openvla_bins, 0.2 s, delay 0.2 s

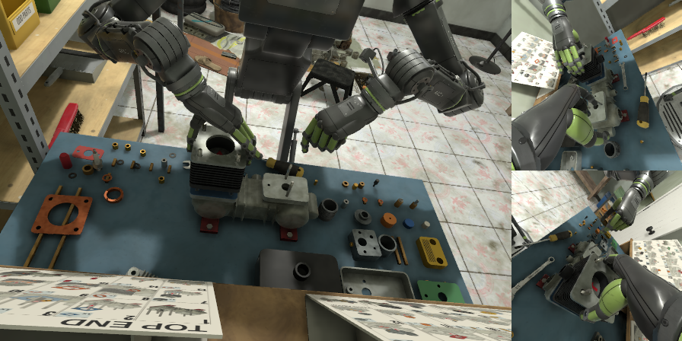R -76 -41 660, -16 78 61, 99 10 12, 96, tips 16 -5 124, 21 109 120, 4 107 126, -13 107 121, -38 123 86. L 144 -53 728, -18 64 74, 94 -12 32, 39, tips 15 -10 124, 15 -84 125, 7 -43 74, -10 -40 66, -21 -39 60. Base. Camera 662, 18 -65 -74

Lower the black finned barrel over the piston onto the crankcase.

127 132 133 128 128 128 221 128 128 128 128 128 128 128 128 128 128 128 128 128 128 128 128 128 128 128 128 128 104 128 128 128 128 128 128 128 128 128 128 128 128 128 128 128 128 128 128
